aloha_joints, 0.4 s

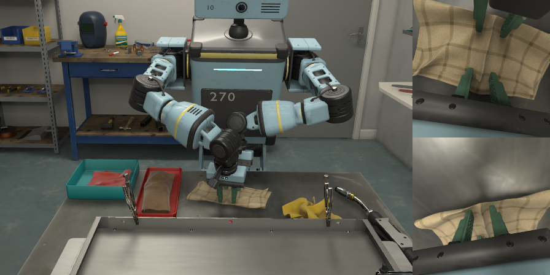R joints 109 11 -108 74 -73 76 71, 489 -32 16, -25 5 -97, -21 -98 0, 31. L joints 105 13 -106 111 -119 77 -88, 404 -13 16, 27 -6 -96, -22 -97 0, 31. Torso joints 447. Base. Camera 1623 -62 659, -93 -3 -36, -4 100 1
[1.829, 0.219, -1.846, 1.941, -2.078, 1.339, -1.536, 0.28, 1.898, 0.193, -1.892, 1.288, -1.272, 1.318, 1.233, 0.28, 0.447, 0.000, 0.000, 0.000]

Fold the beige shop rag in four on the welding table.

[1.829, 0.218, -1.847, 1.938, -2.078, 1.338, -1.537, 0.14, 1.896, 0.192, -1.894, 1.286, -1.273, 1.319, 1.233, 0.15, 0.447, 0.000, 0.000, 0.000]
